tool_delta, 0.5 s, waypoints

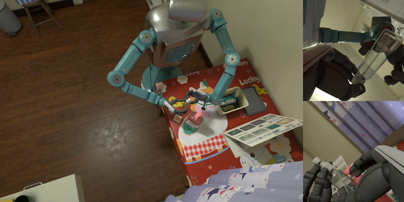R 249 1162 445, 98 -3 20, 20 -4 -98, 49, tips 15 15 125, 21 78 126, 4 79 126. L 266 1109 457, -63 -46 -63, 65 13 -75, 17, tips 16 -30 124, 21 -63 125, 5 -61 124. Base. Camera 2061, 3 93 38, 100 -3 0

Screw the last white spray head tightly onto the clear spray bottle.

R500501500500500500499t500500500 L500500500500500500485t501482494i499511497m500505498 B500500500
